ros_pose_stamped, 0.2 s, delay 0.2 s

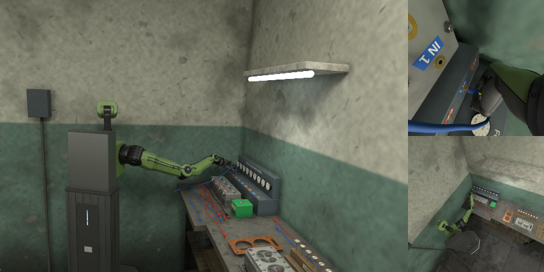R 563 -770 935, -9 -91 -40, 99 -6 -8, 1, tips 18 34 106, 18 56 109, 7 45 63, -10 43 55. Base. Camera -1398 -815 1513, 97 16 -16, 17 -99 5
pose: {position: {x: 0.5633, y: -0.7700, z: 0.9348}, orientation: {x: 0.595, y: 0.589, z: -0.421, w: 0.348}}
gripper: {position: 0.0012}
thumb: {thumb_x: 0.0175, thumb_y: 0.0344, thumb_z: 0.1063}
index: {index_x: 0.0184, index_y: 0.0564, index_z: 0.1091}
middle: {middle_x: 0.0065, middle_y: 0.0450, middle_z: 0.0628}
ring: {ring_x: -0.0100, ring_y: 0.0429, ring_z: 0.0554}
base: {forward: 0.0000, left: 0.0000, turn_left: 0.000}

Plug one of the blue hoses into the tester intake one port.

pose: {position: {x: 0.5620, y: -0.7711, z: 0.9325}, orientation: {x: 0.638, y: 0.573, z: -0.389, w: 0.336}}
gripper: {position: 0.0000}
thumb: {thumb_x: 0.0214, thumb_y: 0.0605, thumb_z: 0.0884}
index: {index_x: 0.0244, index_y: 0.0304, index_z: 0.0882}
middle: {middle_x: 0.0065, middle_y: 0.0450, middle_z: 0.0629}
ring: {ring_x: -0.0100, ring_y: 0.0429, ring_z: 0.0555}
